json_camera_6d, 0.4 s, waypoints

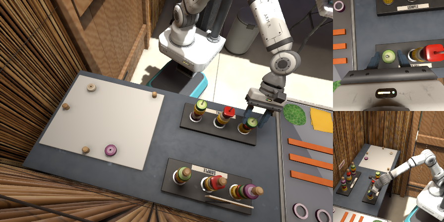R 318 42 642, -19 84 52, -97 -25 5, 50. Camera 665, 6 -45 -89
{"arm": {"position": [0.318, 0.042, 0.642], "rotation": [-0.166, 0.490, -0.856, -0.968, -0.246, 0.048], "gripper": 0.050}}

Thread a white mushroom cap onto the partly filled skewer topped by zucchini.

{"arm": {"position": [0.322, -0.015, 0.629], "rotation": [-0.170, 0.487, -0.856, -0.967, -0.248, 0.051], "gripper": 0.050}}
